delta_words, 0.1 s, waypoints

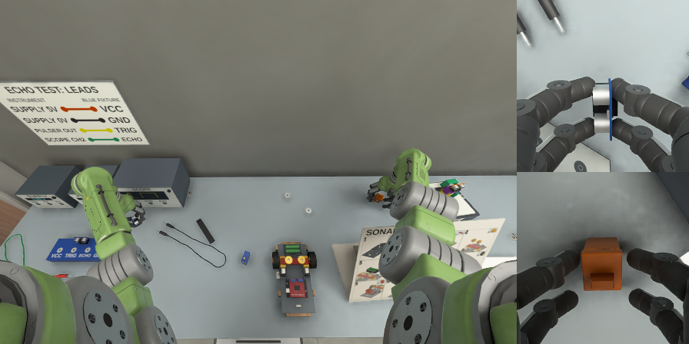R 528 773 452, 0 100 0, 86 0 -51, 35, tips 19 -25 147, 18 27 147, -18 29 147, -18 -29 147. L -481 731 338, 0 100 0, -79 0 -62, 8, tips 18 11 147, 18 -13 147, -18 -11 146, -18 13 146. Base. Head 0 52. Camera 1604, 0 79 62, 100 0 0

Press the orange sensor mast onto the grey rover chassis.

R right 0 tipaway 0 close 10t500505500i500494501m500500500r500500500 L right 1 up 1 tipaway 0 close 8t500486494i500518492m500515494r500484493 B501500500 E499500
